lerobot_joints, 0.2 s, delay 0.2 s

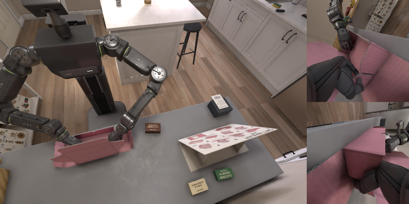R joints 38 50 -72 114 15 -37 -20, 499 -117 839, 73 -15 -67, 12 99 -9, 0, tips 14 36 101, 18 48 103, 3 49 104, -11 48 102, -23 50 92. L joints 70 48 -96 101 85 -32 -50, 506 105 857, 35 -1 -94, 2 100 -1, 0, tips 14 -30 90, 16 -42 91, 5 -38 53, -9 -36 47, -18 -35 43. Torso joints 742. Base. Camera 787 193 1689, -50 22 -84, 30 95 7
{"right_j1.pos": 37.8, "right_j2.pos": 49.9, "right_j3.pos": -71.6, "right_j4.pos": 114.2, "right_j5.pos": 15.5, "right_j6.pos": -36.5, "right_j7.pos": -20.2, "right_grip.pos": 0, "right_thumb_x.pos": 13.7, "right_thumb_y.pos": 36.1, "right_thumb_z.pos": 100.9, "right_index_x.pos": 17.7, "right_index_y.pos": 47.8, "right_index_z.pos": 103.4, "right_middle_x.pos": 3.1, "right_middle_y.pos": 48.7, "right_middle_z.pos": 103.6, "right_ring_x.pos": -10.7, "right_ring_y.pos": 48.4, "right_ring_z.pos": 102.3, "right_little_x.pos": -23.5, "right_little_y.pos": 49.7, "right_little_z.pos": 91.9, "left_j1.pos": 70.4, "left_j2.pos": 47.8, "left_j3.pos": -96.2, "left_j4.pos": 100.9, "left_j5.pos": 85.0, "left_j6.pos": -31.8, "left_j7.pos": -49.6, "left_grip.pos": 0, "left_thumb_x.pos": 14.4, "left_thumb_y.pos": -29.9, "left_thumb_z.pos": 90.0, "left_index_x.pos": 16.2, "left_index_y.pos": -41.6, "left_index_z.pos": 91.0, "left_middle_x.pos": 5.4, "left_middle_y.pos": -37.8, "left_middle_z.pos": 53.1, "left_ring_x.pos": -8.7, "left_ring_y.pos": -35.8, "left_ring_z.pos": 47.3, "left_little_x.pos": -18.2, "left_little_y.pos": -34.7, "left_little_z.pos": 42.7, "t1.pos": 741.7, "forward.pos": 0.0, "left.pos": 0.0, "turn_left.pos": 0.0}

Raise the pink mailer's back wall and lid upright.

{"right_j1.pos": 35.2, "right_j2.pos": 49.7, "right_j3.pos": -70.4, "right_j4.pos": 113.8, "right_j5.pos": 10.7, "right_j6.pos": -35.1, "right_j7.pos": -19.0, "right_grip.pos": 0, "right_thumb_x.pos": 14.9, "right_thumb_y.pos": 46.1, "right_thumb_z.pos": 96.6, "right_index_x.pos": 17.4, "right_index_y.pos": 41.3, "right_index_z.pos": 101.2, "right_middle_x.pos": 3.1, "right_middle_y.pos": 47.6, "right_middle_z.pos": 103.2, "right_ring_x.pos": -10.6, "right_ring_y.pos": 47.3, "right_ring_z.pos": 102.1, "right_little_x.pos": -23.4, "right_little_y.pos": 49.8, "right_little_z.pos": 91.9, "left_j1.pos": 70.8, "left_j2.pos": 47.9, "left_j3.pos": -95.9, "left_j4.pos": 101.0, "left_j5.pos": 85.6, "left_j6.pos": -32.6, "left_j7.pos": -49.7, "left_grip.pos": 0, "left_thumb_x.pos": 14.4, "left_thumb_y.pos": -36.4, "left_thumb_z.pos": 87.6, "left_index_x.pos": 17.7, "left_index_y.pos": -34.6, "left_index_z.pos": 86.5, "left_middle_x.pos": 5.4, "left_middle_y.pos": -37.8, "left_middle_z.pos": 53.0, "left_ring_x.pos": -8.8, "left_ring_y.pos": -36.0, "left_ring_z.pos": 47.2, "left_little_x.pos": -17.9, "left_little_y.pos": -34.7, "left_little_z.pos": 42.6, "t1.pos": 740.8, "forward.pos": 0.0, "left.pos": 0.0, "turn_left.pos": 0.0}
